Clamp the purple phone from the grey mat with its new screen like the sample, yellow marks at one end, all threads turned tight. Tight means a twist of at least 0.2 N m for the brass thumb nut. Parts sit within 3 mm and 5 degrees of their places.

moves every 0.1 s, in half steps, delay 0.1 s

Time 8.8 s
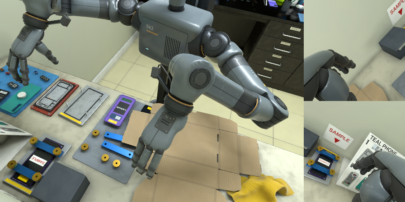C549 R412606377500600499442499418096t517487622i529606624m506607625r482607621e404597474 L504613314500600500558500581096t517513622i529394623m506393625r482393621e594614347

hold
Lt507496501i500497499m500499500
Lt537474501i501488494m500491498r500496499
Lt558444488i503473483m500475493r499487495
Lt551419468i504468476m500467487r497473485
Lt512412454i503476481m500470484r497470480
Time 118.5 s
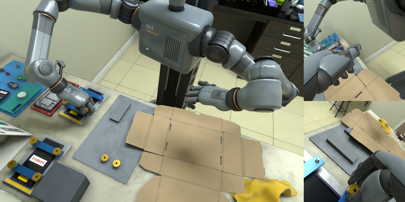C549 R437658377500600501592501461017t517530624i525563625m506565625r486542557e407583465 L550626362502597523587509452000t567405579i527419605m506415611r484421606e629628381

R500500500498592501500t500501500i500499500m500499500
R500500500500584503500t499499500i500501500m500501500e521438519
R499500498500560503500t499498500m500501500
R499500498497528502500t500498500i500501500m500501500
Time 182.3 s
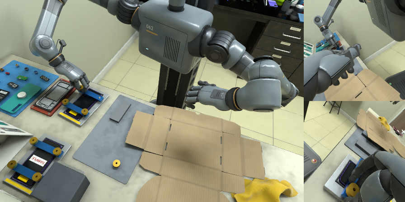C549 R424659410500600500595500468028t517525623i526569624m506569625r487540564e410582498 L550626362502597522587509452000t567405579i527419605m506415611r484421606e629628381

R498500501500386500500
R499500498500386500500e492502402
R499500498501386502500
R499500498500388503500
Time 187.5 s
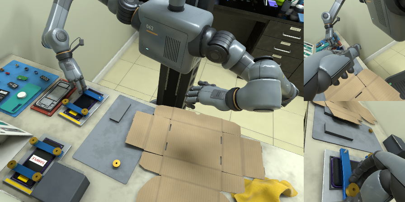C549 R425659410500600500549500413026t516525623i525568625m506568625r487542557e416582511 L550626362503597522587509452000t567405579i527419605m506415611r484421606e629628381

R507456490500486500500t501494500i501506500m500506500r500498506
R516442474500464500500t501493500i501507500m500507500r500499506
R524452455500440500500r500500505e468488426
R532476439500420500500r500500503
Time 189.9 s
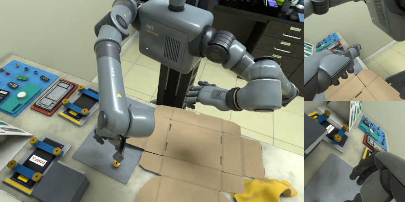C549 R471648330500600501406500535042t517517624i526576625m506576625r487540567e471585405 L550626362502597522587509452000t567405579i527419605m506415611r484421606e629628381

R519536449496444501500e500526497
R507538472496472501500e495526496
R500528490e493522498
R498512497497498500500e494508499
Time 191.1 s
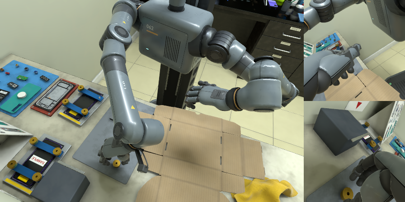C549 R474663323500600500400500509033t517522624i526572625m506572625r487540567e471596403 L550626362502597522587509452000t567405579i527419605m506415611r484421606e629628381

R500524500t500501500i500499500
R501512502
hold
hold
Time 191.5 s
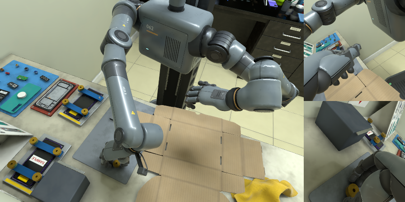C549 R474666323500600500400500509031t517523624i526571625m506571625r487540567e472598403 L550626362502597522587509452000t567405579i527419605m506415611r484421606e629628381

R499498498
R502498499t500504500i500498500m500497500
Rt500506500i500496500m500495500
Ri500496500m500495500
Rt500505500i500495500m500495500
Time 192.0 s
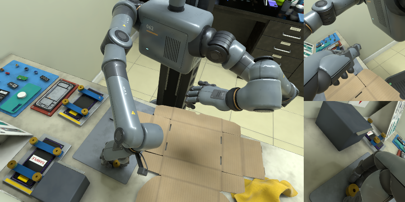C549 R474666323500600500400500509026t517526624i526569625m506568625r487540567e472598403 L550626362502597522587509452000t567405579i527419605m506415611r484421606e629628381

Rt500503500i500496500m500495500
Rt500500499i500495500m500500499
Ri500495500m500501499
Rt500502499i500499500m500499499
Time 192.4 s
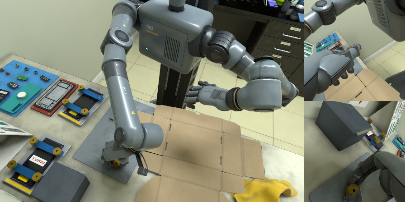C549 R474666323500600500400500509021t517528624i525564625m506566625r487540567e472598403 L550626362502597522587509452000t567405579i527419605m506415611r484421606e629628381

Rt501513498i500497499m500494499r500500499
Rt502521494i500494497m500490497r500500497
R500496500t502518495m500492497
R500484500t502519494i499491497m500490496r500500497
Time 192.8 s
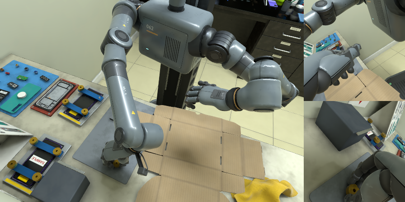C549 R474666323500600500400500509018t517530624i525563625m506565625r487540565e472598403 L550626362502597522587509452000t567405579i527419605m506415611r484421606e629628381

R500466500m500489496r500500497
R498444501r500500497
R496428505500498500500t502519494r500500497
R491436524500488500500t502520493r500500497
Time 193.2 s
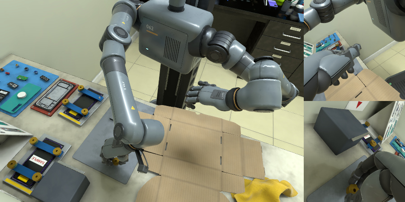C549 R474659323500600500400500509017t517530624i525563624m506565624r487540561e471594404 L550626362502597522587509452000t567405579i527419605m506415611r484421606e629628381

R485454543502476499500t502521493i499490497m500488495e410440529
R479466555502468499500t502524492i499489497m500487495r500501498
R472480570500460500500t502525491i499488496m500486494r500501498
R470494584500452500500
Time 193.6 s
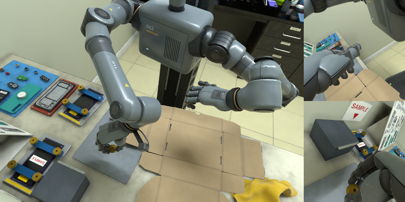C549 R471648331500600500400500493016t517531623i525563624m506565625r487541558e454581409 L550626362502597523587509452000t567405579i527419605m506415611r484421606e629628381

R468500595502444499500r500501499
R464500603502440499500
R461500606502440499500
R462500607502440499500
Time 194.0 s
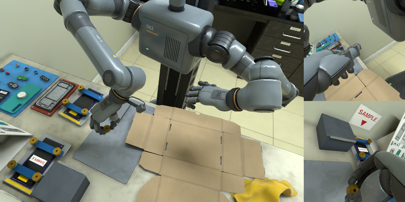C549 R463647354500600499414499449016t517531623i525562624m506565624r487542557e426570434 L550626362502597523587509452000t567405579i527419605m506415611r484421606e629628381

R464500606503438500500
R464500606503438500500
R464500606503440498500
R464500606503440498500
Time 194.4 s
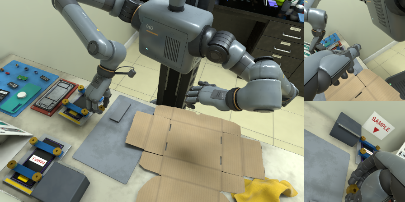C549 R456647374500600499442499418016t516531623i525562624m506565624r487542557e414569458 L550626362502597523587509452000t567405579i527419605m506415611r484421606e629628381

R467514594502446499500
R472532577499454498500
R483540547502470499500
R491538519502488499500
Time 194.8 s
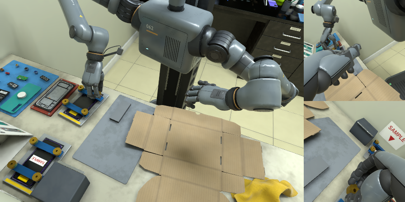C549 R449650395500600499479499402016t516531623i525562624m506565624r487542557e411575492 L550626362502597522587509452000t567405579i527419605m506415611r484421606e629628381

R498526504
hold
hold
hold
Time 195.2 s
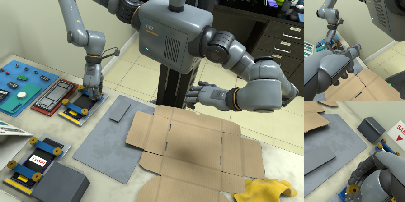C549 R448656397501600500485500401016t516531623i525562624m506565624r487542557e411577495 L550626362502597522587509452000t567405579i527419605m506415611r484421606e629628381

R502502499500500503500
R503506498498500504500
R503508498
R501508502
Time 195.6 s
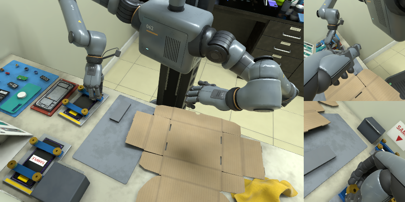C549 R448656397499600499485499401016t516531623i525562624m506565624r487542557e410577494 L550626362502597522587509452000t567405579i527419605m506415611r484421606e629628381

R501508502
R500508500
hold
hold
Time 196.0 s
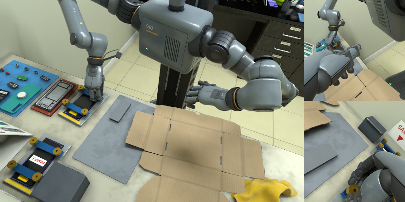C549 R448658397499600499485499401016t516530624i525562624m506564624r487542557e410577493 L550626362502597522587509452000t567405579i527419605m506415611r484421606e629628381

R497502500502540499500t504524491i499490497r500501500
R496502498502580499500t503522492i499491497
R496502498502598499500t503521493m500487495
R496500498501608502500t502520493i499491497m500488495e500492368
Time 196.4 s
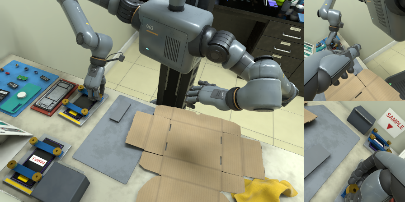C549 R448658397500600500449500414016t517530624i525562624m506564624r486543557e408577480 L550626362502597522587509452000t567405579i527419605m506415611r484421606e629628381

R496500498501616502500i499492497
R496500498501620502500
R497500500501618502500e525520388
R498500501501616502500e534500408
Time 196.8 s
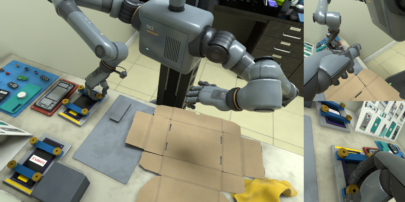C549 R448658396501600500401501484017t518530624i525562624m506564624r486543557e412579453 L550626362502597522587509452000t567405579i527419605m506415611r484421606e629628381

R497500502501618502500e542480425
R497500502503618500500e538470447
R497500502501616502500
R497500502501616502500e499520488
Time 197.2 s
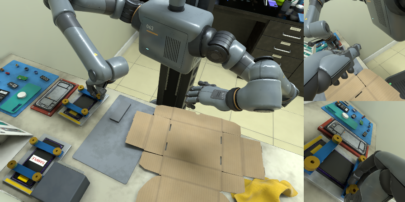C549 R447658396500600500418500558017t518530624i525562624m506564624r486543557e418575442 L550626361502597522587509452000t567405579i527419605m506415611r484421606e629628381

R498500504500616500500
R498500504500616500500
R498500504500616500500
R500500503500616500500e471518548
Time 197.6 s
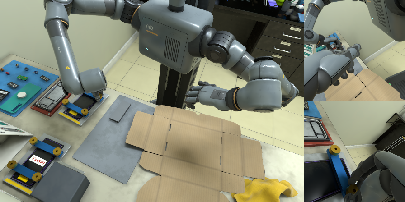C549 R447658397500600500493500600017t518530624i525562624m506564624r486543557e416580442 L550626362502597522587509452000t567405579i527419605m506415611r484421606e629628381

R500500503500616500500
R500502503500618500500t501520493
R500500503498616501500
R501500502498616501500
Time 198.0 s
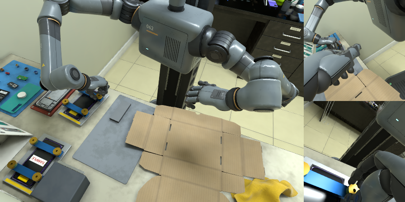C549 R447659397500600501573500568016t517530623i525562624m506564624r486543557e409584455 L550626362502597522587509452000t567405579i527419605m506415611r484421606e629628381

R501502502498618501500
R501500502498618501500
R502500499498616501500t500510498i500496499m500493498
R502502499498618501500t500499500i500499500m500499500
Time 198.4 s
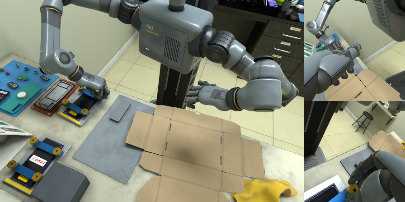C549 R447659398499600501599501486017t517531623i525562624m506565624r486543557e406583477 L550626362502597522587509452000t567405579i527419605m506415611r484421606e629628381

R502500499498590501500i500501500m500501500
R499500498497542500500t500499500i500502500m500502500
R499500498497510500500t500499500i500502500m500502500
Rt500498500i500503500m500502500
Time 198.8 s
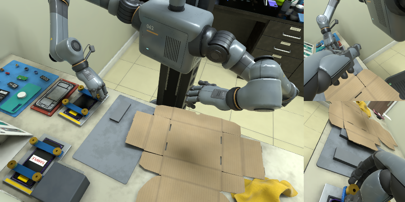C549 R448658398500600500571500430021t517528624i525565624m506567624r486543557e409581491 L550626362502597522587509452000t567405579i527419605m506415611r484421606e629628381

Rt500496500i500503500m500503500
Ri500503500m500501500
R500500500500486500500r500499503
R498500501500446500500r500498506e492504462
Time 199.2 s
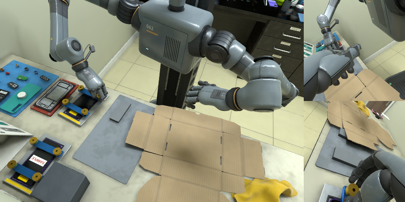C549 R447658398500600500572500430027t517525624i525568624m506569624r486543557e409581492 L550626362502597522587509452000t567405579i527419605m506415611r484421606e629628381

R498500501500408500500r500497507
R499500498500394500500i500501500m500501500r500498506
R499500498500392500500r500499504
R499500498499392498500
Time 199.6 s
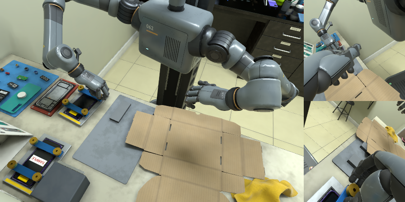C549 R447659398500600500600500491029t517524624i526569624m506569624r487540565e406584474 L550626362503597522587509452000t567405579i527419605m506415611r484421606e629628381

R497500500500392500500e511504403
R497500500498392501500r500500501
R499500498498390501500
R500500497501392502500e528492423
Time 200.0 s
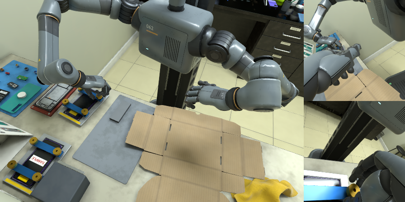C549 R447659397501600499574500567029t517524624i526570624m506570624r487540566e409585455 L550626362503597522587509452000t567405579i527419605m506415611r484421606e629628381

R500498497501392502500
R499500498500392503500
R500500500498392501500
R502498499498392501500e523472471
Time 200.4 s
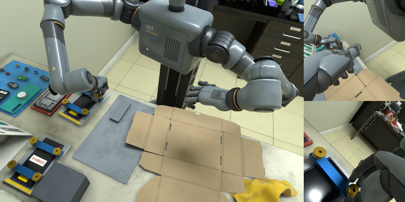C549 R447659397501600500512500599029t517524624i526570624m506570624r487540567e414583445 L550626362502597522587509452000t567405579i527419605m506415611r484421606e629628381

R502500499498392501500
R502500499498392501500
R502498499498392501500e509466509
R502498499500392500500
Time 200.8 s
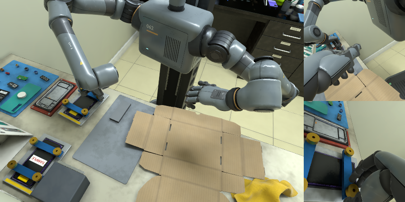C549 R447658397501600500435501576029t517524624i526570624m506570624r487540567e417578441 L550626362502597522587509452000t567405579i527419605m506415611r484421606e629628381

R502500499500392500500
R503500500500392500500
R501498502499394498500e485472571
R501498502499394498500
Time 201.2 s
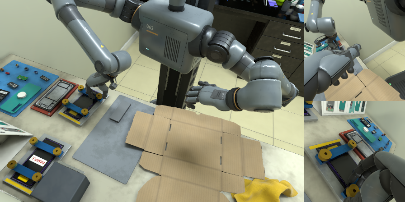C549 R448658396500600500400500504029t517524624i526570624m506570624r487540567e416571449 L550626362502597523587509452000t567405579i527419605m506415611r484421606e629628381

R502500503500394500500
R501500504500392500500
R500500503500396497500t500504500i500497500m500496500
R500502503500404497500t500506500i500496500m500495500e497514614
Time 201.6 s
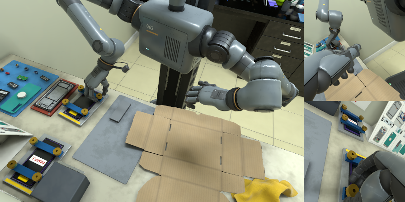C549 R448658396499600501429500430029t517524624i526570624m506570624r487540567e411569471 L550626362502597523587509452000t567405579i527419605m506415611r484421606e629628381

R500502503500412497500m500495500e507508587
R500500500499440498500t500502500i500496500m500495500
Rt500504499i500498500m500498499
R499502498500522497500t501512497i500496499m500495498r500500498e501490484
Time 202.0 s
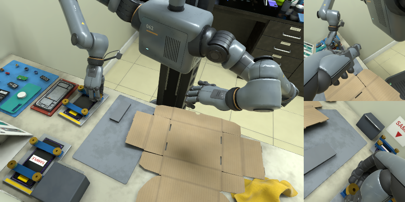C549 R448658397499600500485500401021t517528624i525565625m506565625r487540567e412572490 L550626362502597522587509452000t567405579i527419605m506415611r484421606e629628381

R499502498502558499500t502520493i499493497m500492496r500500497
R499500498500578500500t502520493i499492497
R498500497498594501500t502520493i499491497m500490496r500500497
R496500495500610503500i499491498r500500497e517478364
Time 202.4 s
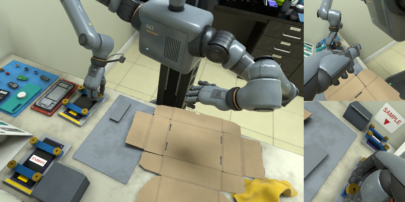C549 R448659397501600500444501417017t517531623i525565624m506564624r487540564e412568475 L550626362502597522587509452000t567405579i527419605m506415611r484421606e629628381

R496500495502618503500r500500497
R496498495502618503500r500500497
R496498498501618502500e527518401
R494500499501620502500t504520494r500501497
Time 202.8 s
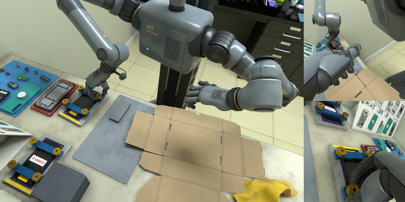C549 R448659396501600500402501478017t516530623i525564624m506564624r487540561e416567454 L550626362502597522587509452000t567405579i527419605m506415611r484421606e629628381

R496500501501620502500
R496500501501618502500
R496500501501618502500r500501499e501532477
R497500502503618500500
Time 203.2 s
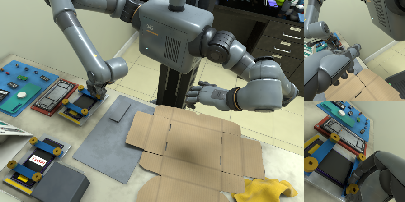C549 R447659396500600499422501562017t517530623i525564624m506564624r487541558e419574441 L550626362502597522587509452000t567405579i527419605m506415611r484421606e629628381

R497500502502618499500
R495500504500620500500r500501499
R496500505500618500500e474520536
R498500504502618499500
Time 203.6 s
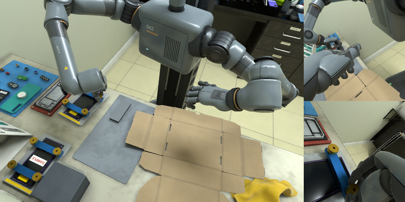C549 R447659397500600499499501600017t517530623i525564624m506564624r487542557e415581443 L550626362502597522587509452000t567405579i527419605m506415611r484421606e629628381

R498500504502620499500
R498500504502620499500
R501500504502618499500
R501500504502618499500
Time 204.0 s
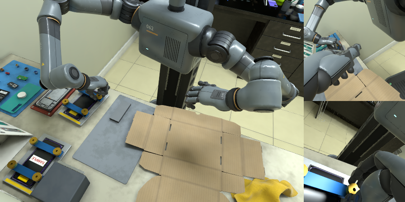C549 R447659397499600499577501564017t517530623i525564624m506564624r486543556e409583456 L550626362502597523587509452000t567405579i527419605m506415611r484421606e629628381

R501500504500620500500
R502500503500620500500t502517495i499493498m500492497
R501500502499620498500t501507498i500497499m500497499
R503500500499616498500t500499500i500501500m500501500
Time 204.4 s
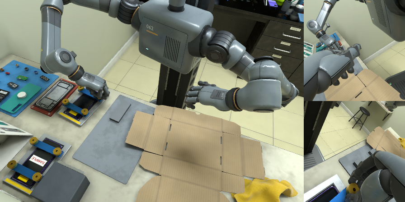C549 R447659398498600500598502480017t517530623i525564624m506564624r486543556e407583478 L550626362502597523587509452000t567405579i527419605m506415611r484421606e629628381

R503498500499578498500i500501500m500501500
R502498499499530498500t500498500i500501500m500501500
Rt501498500i500502500m500502500
Rt501497500i500504500m500503500
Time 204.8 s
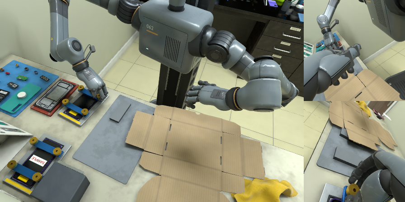C549 R448659398499600500572500431023t516527624i525566624m506566624r486543556e409581491 L550626362502597522587509452000t567405579i527419605m506415611r484421606e629628381

Ri500502500m500502500
R498500501500486500500
R497500502500442500500t500499500r500499504e492504459
R496500501502402499500i500501500m500501500r500499505
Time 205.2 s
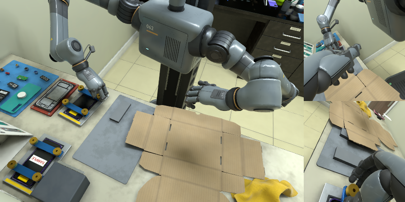C549 R448659398499600500575500434027t517525624i525569624m506569625r486543556e409581490 L550626362502597522587509452000t567405579i527419605m506415611r484421606e629628381

R498500497500386497500r500499505
R499500498499382498500r500499505
R499500498499382498500r500499505
R499500498500382500500e514502398
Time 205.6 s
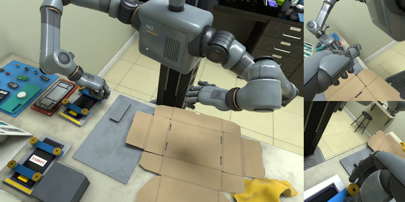C549 R447659398500600500600500508028t517524624i526569624m506569625r487541562e406584472 L550626362503597522587509452000t567405579i527419605m506415611r484421606e629628381

R499500498500382503500
R499500498500382503500r500500501
R499500498500384500500r500500501e532488425
R500500497500384500500
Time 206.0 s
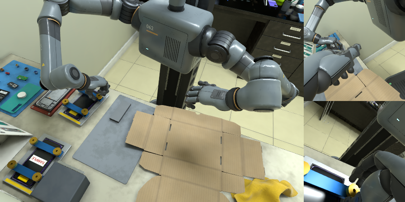C549 R447659397500600499556500583029t517524624i526570624m506569625r487540566e410584452 L550626362502597522587509452000t567405579i527419605m506415611r484421606e629628381

R500500497500382503500
R500498497500382503500
R500498497498384501500e520468483
R502500499498384501500
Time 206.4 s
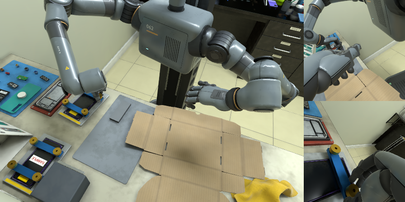C549 R447659397501600500471500596029t517524624i526570624m506569625r487540567e416580441 L550626362503597522587509452000t567405579i527419605m506415611r484421606e629628381

R503500500498382501500
R502500499499384498500e500462530
R502498499499384498500
R501498502500384500500
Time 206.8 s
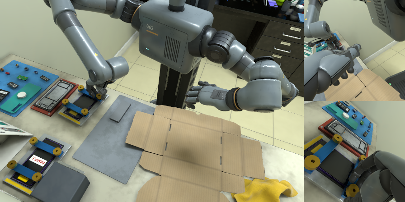C549 R447659396501600500404501527029t517524624i526570624m506569625r487540567e417571447 L550626362502597523587509452000t567405579i527419605m506415611r484421606e629628381

R501500502500384500500
R501500502499384498500e475486608
R502500503499384498500
R502500503499390498500t500504500i500497500m500496500
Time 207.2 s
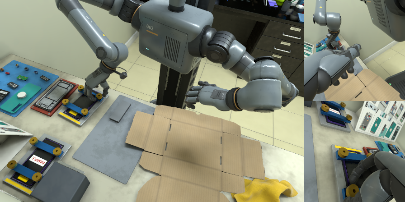C549 R448658396500600500418500442029t517524624i526570624m506569625r487540567e412568469 L550626362502597523587509452000t567405579i527419605m506415611r484421606e629628381

R500500503499404498500t500505500i500496500m500495500e496510617
R497500502499416498500t500505500i500496500m500495500e511494586
R500500500500432497500t500504500i500496500m500495500
R499498498500464497500t500499500i500496500m500500499e506500528
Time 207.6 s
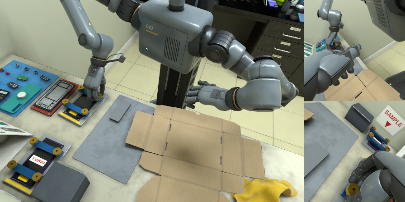C549 R448659397499600500469500405021t517528624i525566624m506566625r487540567e412569486 L550626362502597522587509452000t567405579i527419605m506415611r484421606e629628381

R497500500499500498500t500505499i500499500m500497499
R499502498500540500500t501514496i500496498m500494497r500500497
R499502498500568500500t501519494i500494498m500492497
R498500497500582500500t501515495r500500497
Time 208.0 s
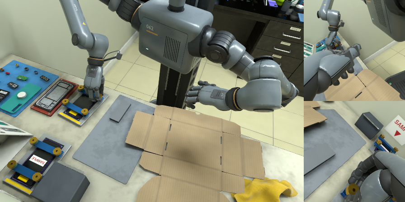C549 R448659397500600500473500404019t517529624i525564624m506565624r487540566e413568486 L550626362502597522587509452000t567405579i527419605m506415611r484421606e629628381

R498500497501598502500t501516495m500492497r500500497e514476381
R496500495501612502500t502518494i499493498m500491497r500500497
R495500496500618503500t502519494i499492498m500490497r500500497e532494370
R496500498501618502500r500500497
